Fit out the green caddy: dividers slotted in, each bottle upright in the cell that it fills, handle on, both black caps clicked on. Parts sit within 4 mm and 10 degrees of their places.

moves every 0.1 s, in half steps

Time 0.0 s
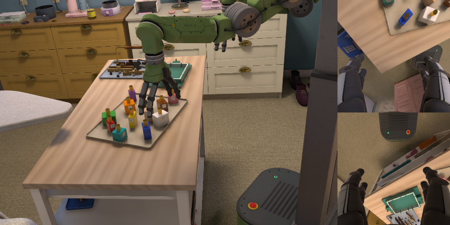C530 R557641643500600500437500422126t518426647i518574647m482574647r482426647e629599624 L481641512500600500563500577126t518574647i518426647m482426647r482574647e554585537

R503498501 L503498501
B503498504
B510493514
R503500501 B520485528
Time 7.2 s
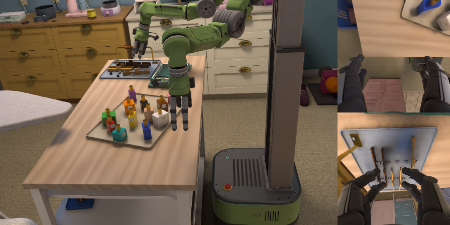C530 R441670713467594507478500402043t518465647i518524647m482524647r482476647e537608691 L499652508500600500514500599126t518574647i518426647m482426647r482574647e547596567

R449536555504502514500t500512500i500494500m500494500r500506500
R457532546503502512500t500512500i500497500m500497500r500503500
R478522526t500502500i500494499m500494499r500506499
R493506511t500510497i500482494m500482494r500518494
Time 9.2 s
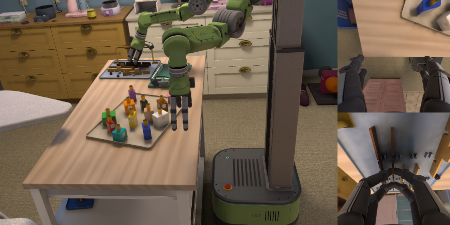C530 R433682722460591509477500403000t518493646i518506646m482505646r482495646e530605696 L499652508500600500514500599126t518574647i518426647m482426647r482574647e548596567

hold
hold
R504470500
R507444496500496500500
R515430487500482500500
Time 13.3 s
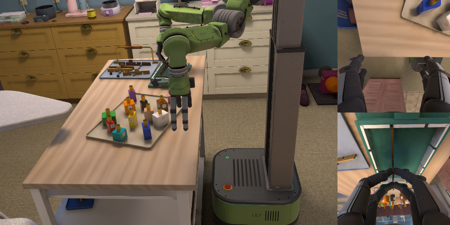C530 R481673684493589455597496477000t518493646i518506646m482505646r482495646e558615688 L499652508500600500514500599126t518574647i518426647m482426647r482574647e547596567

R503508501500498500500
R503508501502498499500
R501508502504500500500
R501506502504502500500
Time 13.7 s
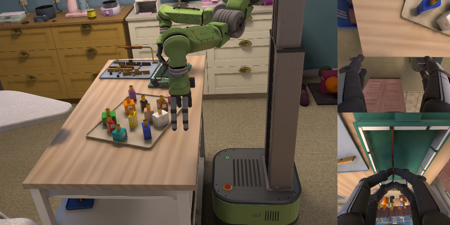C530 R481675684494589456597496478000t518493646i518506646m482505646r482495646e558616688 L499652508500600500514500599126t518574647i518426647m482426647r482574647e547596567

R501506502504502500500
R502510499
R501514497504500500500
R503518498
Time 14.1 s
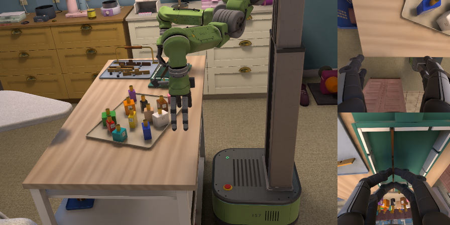C530 R481677684494591458597496477000t518493646i518506646m482505646r482495646e558616688 L499652508500600500514500599126t518574647i518426647m482426647r482574647e547596567

R503518501502500499500
R503510501
hold
hold
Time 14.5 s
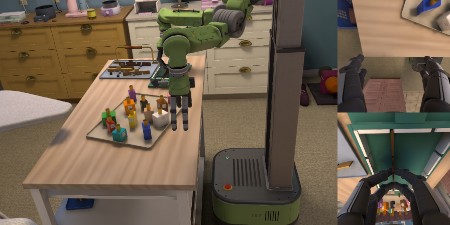C530 R481680684494591459597496477000t518493646i518506646m482505646r482495646e558616688 L499652508500600500514500599126t518574647i518426647m482426647r482574647e547596567

Rt500518490i500471482m500473483r500527483
Rt500506497i500489495m500490495r500510495
Rt500499500i500501500m500501500r500499500
R501496502t500499500m500501500r500499500
Rt500499500i500502500m500501500r500499500
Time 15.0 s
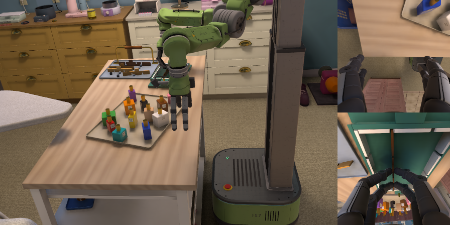C530 R481679684494591459597496477002t518490646i518508647m482507646r482493646e558616688 L499652508500600500514500599126t518574647i518426647m482426647r482574647e547596567

R503492501t500498500i500502500m500501500r500499500
R503474501t500495500i500506500m500506500r500494500
R502454499t500494500i500507500m500507500r500493500
R500452500t500497500i500505500
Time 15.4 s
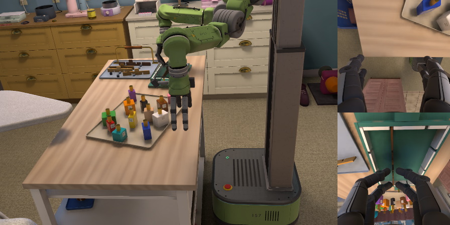C530 R481675684494591459597496477011t518486646i518512647m482511646r482489646e559616687 L499652508500600500514500599126t518574647i518426647m482426647r482574647e547596567

R501462502m500504500
R503480501
hold
hold
hold
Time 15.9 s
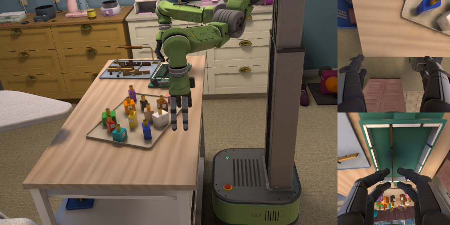C530 R481670684494591459597496477014t518485646i518515647m482515646r482485647e559615687 L499652508500600500514500599126t518574647i518426647m482426647r482574647e547596567

R501498502 L503500501
Re498508501 L503506501e500508500
Re498516501 L503516501e500516500
R503498501e498524501 L501524502e500526500
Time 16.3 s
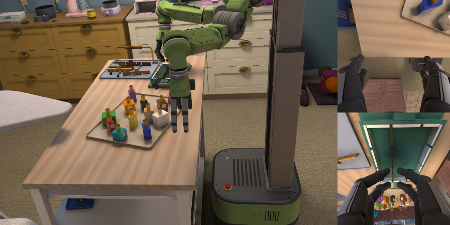C530 R481670684494591459597496477014t518485646i518515647m482515646r482485647e558616688 L499654508500600500514500599126t518574647i518426647m482426647r482574647e547597567

Re497526502 L501528502e500532500
Re494530501 L503534501e500536500
Re494530501 L503538501e500538500
Re494528501 L503538501e500538500
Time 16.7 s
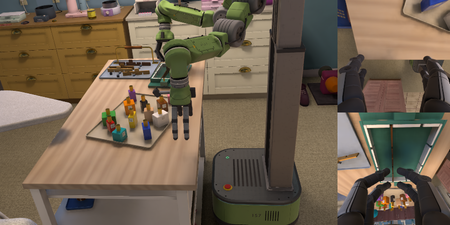C530 R481669684494591459597496477014t518485646i518515647m482515646r482485647e558622688 L499662508500600500514500599126t518574647i518426647m482426647r482574647e548604567

Re492526502 L500536500e497536499
Re492524502 L500534500e497532499
Re492522502 L503530501e498530501
R501502502e494518501 L503522501e500526500
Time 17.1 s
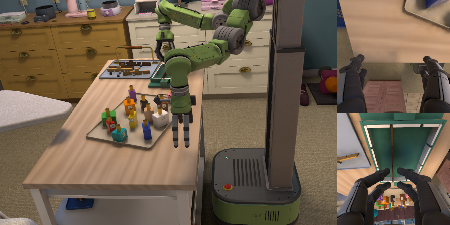C530 R481669684494591459597496477014t518485646i518515647m482515646r482485647e557627688 L499669508500600500514500599126t518574647i518426647m482426647r482574647e547611567

Re494514501 L503512501e497520499
R503500501e496508500 Le497510499
Re498502501
hold
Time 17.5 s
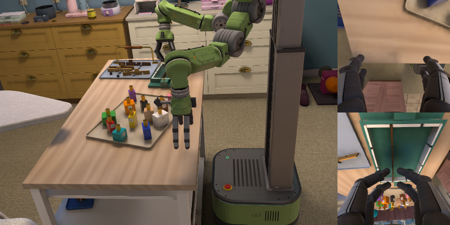C530 R481669684494591459597496477014t518485646i518515647m482515646r482485647e557629688 L499670507500600500514500599126t518574647i518426647m482426647r482574647e547614567

Re497500499 Le497500499
hold
R498500504501504502500t500496501i500504500m500504500r500496500
R484498512500514504500
R471498522502526508500m500503500
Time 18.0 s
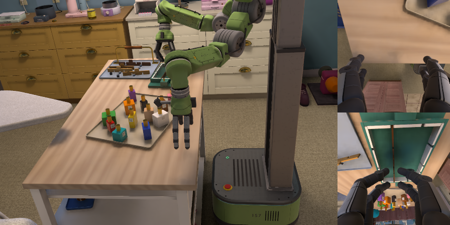C530 R479670685491591459596497473019t518482647i518517647m482517646r482483647e557630688 L499670508500600500514500599126t518574647i518426647m482426647r482574647e547614567

R462498527503534510500t500499500
R461498529506536510500
R460498530506538510500
R459498529507538512500
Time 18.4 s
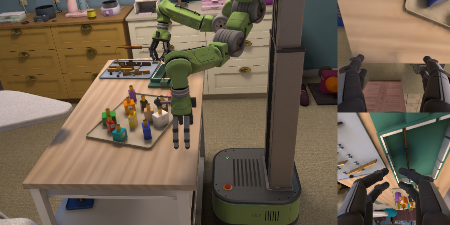C530 R471669691476591466587504450021t518482647i518519647m482518646r482482647e557631689 L499670508500600500514500599126t518574647i518426647m482426647r482574647e547614567

R458498527507538512500
R458498527509538511500
R456496528508540509500
R458498527508540509500
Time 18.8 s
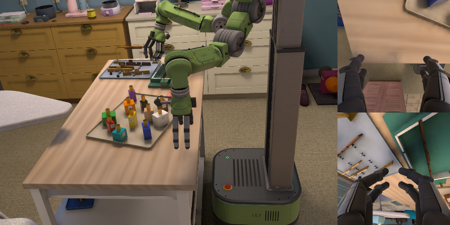C530 R462669696464591478572512432021t518482647i518519647m482518646r482481647e556631688 L499670508500600500514500599126t518574647i518426647m482426647r482574647e547614567

R458498527509538508500
R458498527509538508500
R458496527511538507500
R458498527511538507500
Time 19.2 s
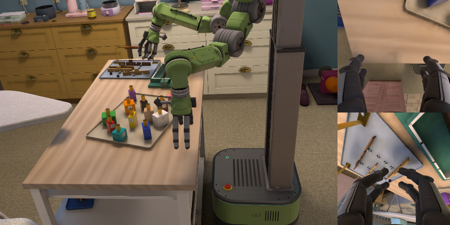C530 R451669702455589497547521414021t518481647i518519647m482518646r482481647e553631688 L499670508500600500514500599126t518574647i518426647m482426647r482574647e547614567

R456498528511538507500
R458500527510538506500
R457498525512538505500
R455496526512538505500
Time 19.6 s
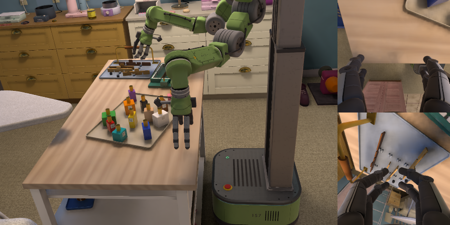C530 R443669708453587513525528407021t518481647i518519647m482518646r482481647e546629687 L499670508500600500514500599126t518574647i518426647m482426647r482574647e547614567

R455498526513538502500
R456498528513538502500
R456496528513538502500
R455498526512538500500
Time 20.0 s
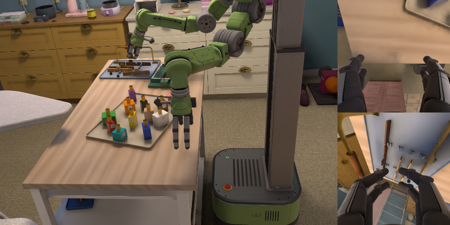C530 R432669714459584535496537407021t518481647i518519647m482518646r482481647e535625686 L499670508500600500514500599126t518574647i518426647m482426647r482574647e547614567

R455498526512538500500
R459502529512536500500
R468516537509530499500
R479530540507522500500
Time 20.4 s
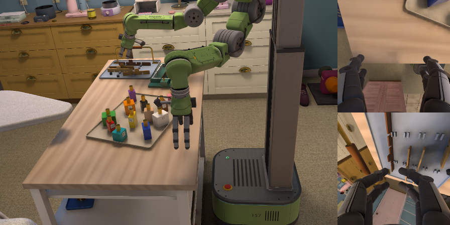C530 R424670721470581551474544414021t518481647i518519647m482518646r482481647e520615685 L499670507500600500514500599126t518574647i518426647m482426647r482574647e548614567

R497540539503512501500
R507538533
R509524520500500500500
hold
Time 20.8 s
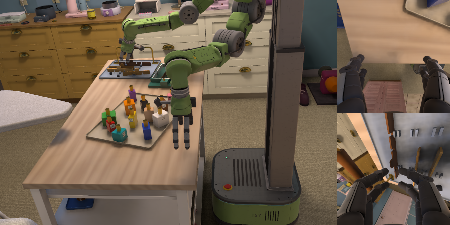C530 R423677727473580553469545416021t518481647i518519647m482518646r482481647e516613687 L499670508500600500514500599126t518574647i518426647m482426647r482574647e548614567

hold
hold
R503512510t500504500i500495500m500496500r500504500
R504524519t500505500i500494500m500495500r500505500
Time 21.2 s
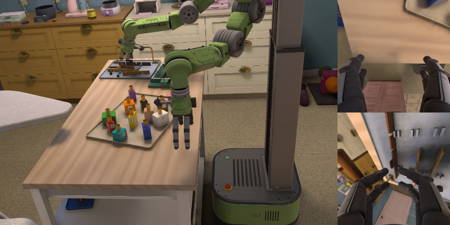C530 R423678728473580554470546417020t518482647i518518647m482518646r482482647e516612688 L499670507500600500514500599126t518574647i518426647m482426647r482574647e548614567

R506526518t500505500r500505500
R505520509t500505500i500494500m500495500r500505500
R504512502t500505500i500494500m500495500r500505500
Rt500505500i500494500m500495500r500505500
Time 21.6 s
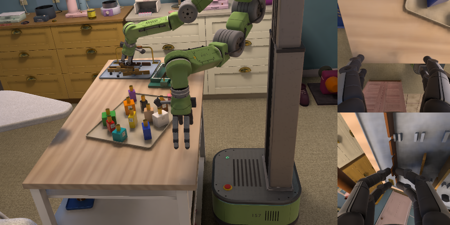C530 R424683730473580554470546417006t518489647i518511647m482512647r482488647e515612689 L499670508500600500514500599126t518574647i518426647m482426647r482574647e548614567

Rt500505500i500494500m500495500r500505500
Rt500506500i500495500m500495500r500505500
R503494501t500500499i500499499m500495500r500505500
R501474495t500510495i500484492m500488494r500513494
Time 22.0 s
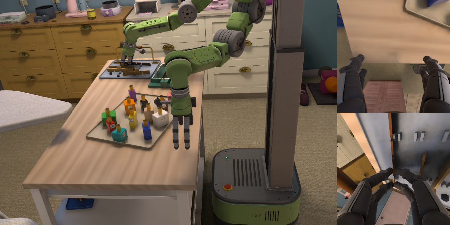C530 R424682730473580554470546417001t518492648i518509648m482507647r482493647e515612689 L499670507500600500514500599126t518574647i518426647m482426647r482574647e548614567

R499450487t500519488i500470481m500475484r500525484
R498438473498502501500t500527483i500462473m500466474r500534474
R504440463498506501500t500526484i500463474m500467476r500533476
R523458459498518501500m500468477
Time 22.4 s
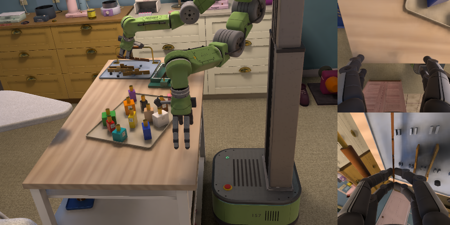C530 R423672725473580554468545417000t518494646i518507646m482505645r482495645e517613686 L499670508500600500514500599126t518574647i518426647m482426647r482574647e548614567

R542476462497530502500t500525485
R557490467495536503500
R561496469493538504500
R564498470493538504500
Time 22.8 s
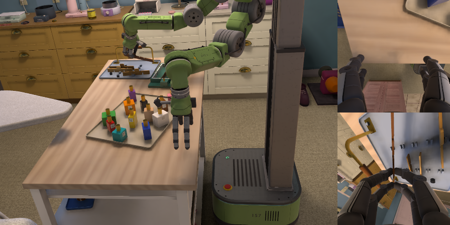C530 R434668717484581556449541425000t518494646i518507646m482505645r482495645e521616683 L499670507500600500514500599126t518574647i518426647m482426647r482574647e548614567

R562496471495540503500
R563498473495540503500
R562498471495540503500
R563498473496538505500
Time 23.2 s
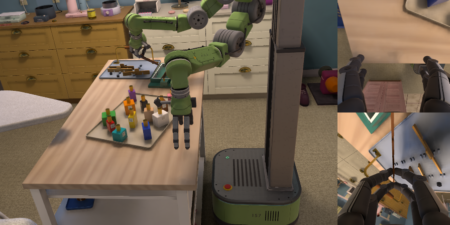C530 R445668712495583556432537437000t518494646i518507646m482505645r482495645e526618680 L499670507500600500514500599126t518574647i518426647m482426647r482574647e548614567

R562496471496538505500
R565498472496540505500e521514492
R563498473496540505500e520512495
R563500473497540506500e522512494
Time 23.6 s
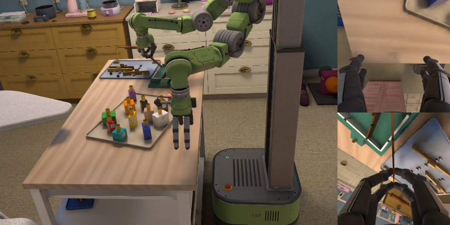C530 R459667705507585553415532459000t518494646i518507646m482505645r482495645e531621679 L499670507500600500514500599126t518574647i518426647m482426647r482574647e548614567

R562498471497540506500
R562498471499540505500
R563498473499540505500
R563498473499538505500
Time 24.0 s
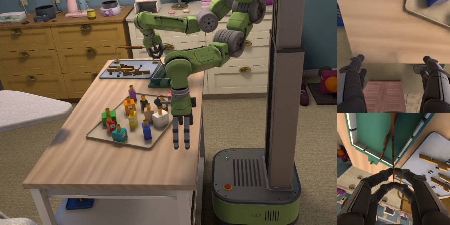C530 R470667700515586549406528480000t518494646i518507646m482505645r482495645e538622678 L499670507500600500514500599126t518574647i518426647m482426647r482574647e547614567

R563498473499538505500
R562500471500540504500
R565500472500540504500
R565502472501540506500
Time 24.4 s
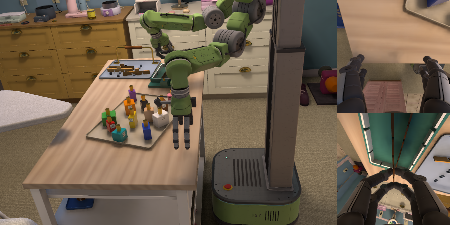C530 R484666693525587543403523509000t518494646i518507646m482505645r482495645e545618678 L499670507500600500514500599126t518574647i518426647m482426647r482574647e547614567

R563508473501538506500
R553520476500534504500
R543528482501526502500
R524522490501516502500
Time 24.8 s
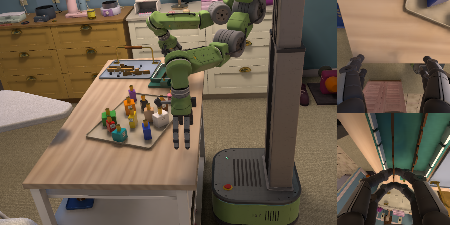C530 R495670688531588538407519532000t518494646i518507646m482505645r482495645e552614678 L499670507500600500514500599126t518574647i518426647m482426647r482574647e547614567

hold
R503500501
hold
R503500501498498501500
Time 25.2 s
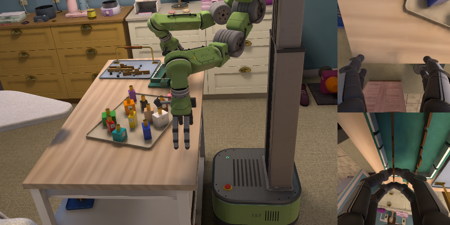C530 R496671687531588537408518535000t518494646i518507646m482505645r482495645e553614678 L499670507500600500514500599126t518574647i518426647m482426647r482574647e547614567

R504500502500494512500
R506502503502488524500e554528506
R508502502504484530500
R508502502503484529500
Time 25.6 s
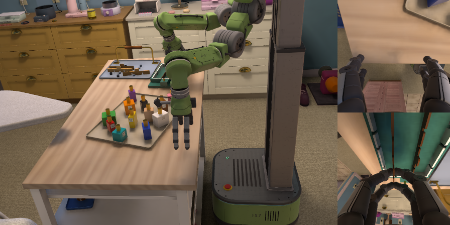C530 R497672687517590539404505528000t518494646i518507646m482505645r482495645e561619680 L499670508500600500514500599126t518574647i518426647m482426647r482574647e547614567

R505504501501490518500
R503510501501494506500
R500512500
R498510501500502500500
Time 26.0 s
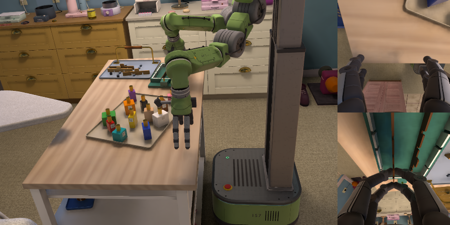C530 R497673687507591541403498523000t518494646i518507646m482505645r482495645e567622680 L499670507500600500514500599126t518574647i518426647m482426647r482574647e547614567

R503510501497504502500
R504510500495502503500
R503508501494498501500
R499508503
